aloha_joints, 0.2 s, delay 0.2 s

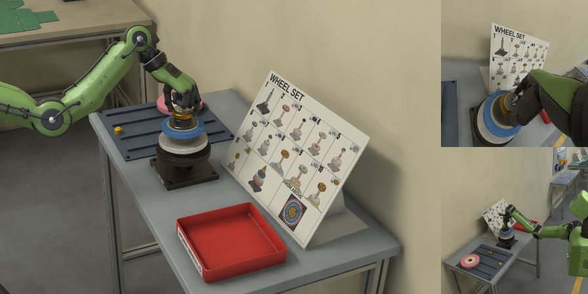R joints 53 34 75 -101 44, 615 -500 189, 9 5 -99, 42 -91 0, 34, tips 15 13 125, 15 80 125, 6 44 69, -10 40 61. Torso joints 628. Base. Camera -338 -1612 930, 61 62 -50, 72 -69 2
[0.924, 0.602, 1.310, -1.764, 0.768, 0.35, 0.015, 0.013, 0.125, 0.015, 0.080, 0.125, 0.006, 0.044, 0.069, -0.010, 0.040, 0.061, 0.628, 0.000, 0.000, 0.000]

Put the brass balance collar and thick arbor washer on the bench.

[1.025, 0.606, 1.300, -1.824, 0.680, 0.20, 0.016, 0.035, 0.120, 0.017, 0.057, 0.121, 0.006, 0.044, 0.065, -0.010, 0.041, 0.057, 0.628, 0.000, 0.000, 0.000]
